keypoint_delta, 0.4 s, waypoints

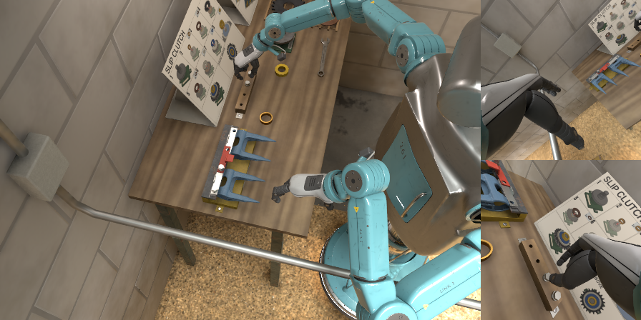R -42 1312 1055, -1 100 0, -97 -1 -23, 11, tips 15 28 124, 15 66 125, 7 43 74. L 98 993 434, 0 100 0, 97 0 -26, 96, tips 15 12 123, 21 -106 124, 4 -107 125. Base. Camera 2256, -4 88 48, 100 5 0

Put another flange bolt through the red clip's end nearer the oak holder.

R502537506505500504497500499t500500500i500499500m500500500 L500500500t500500500i500499500m500500500 B500500500
